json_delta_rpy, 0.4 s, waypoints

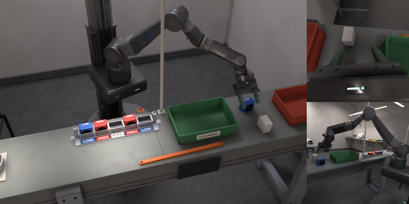R 688 433 856, 68 -4 -73, -6 -100 0, 76. Base. Camera 1561 -610 2097, -63 35 -69, 49 87 -1

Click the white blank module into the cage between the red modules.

{"arm": {"position": {"x": 96.8, "y": 30.6, "z": -24.9}, "rotation": {"roll": 0.1, "pitch": -1.4, "yaw": -9.8}}}
